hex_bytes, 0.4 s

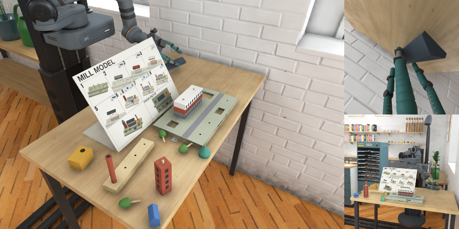R 17 571 1226, 67 62 41, -52 79 -32, 69. Base. Camera 650, 0 61 79, 100 0 0

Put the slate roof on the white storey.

9164D14F58007D07D58B0800800800
